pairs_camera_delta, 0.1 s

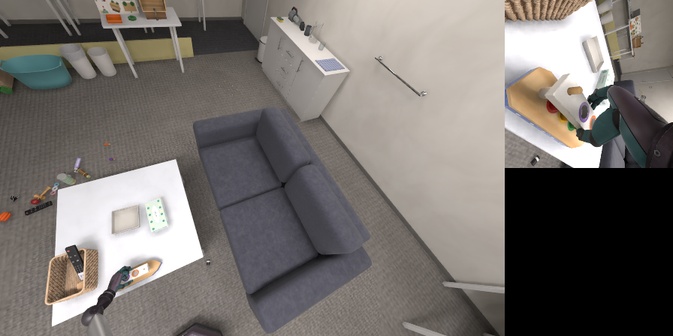R -742 653 1018, 32 24 92, -44 -82 37, 47, tips 16 16 124, 24 78 125, 7 78 125, -10 43 56, -22 42 51. Base. Camera 1864, 16 -47 -87

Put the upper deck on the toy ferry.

position x=+0 y=+0 z=+0 rotation rx=+0.0 ry=+0.1 rz=+0.1 grip=+6 thumb thumb_x=+0 thumb_y=-4 thumb_z=+0 index index_x=+0 index_y=+4 index_z=+0 middle middle_x=+0 middle_y=+4 middle_z=+0 ring ring_x=-1 ring_y=+0 ring_z=+0 little little_x=+1 little_y=-1 little_z=+1
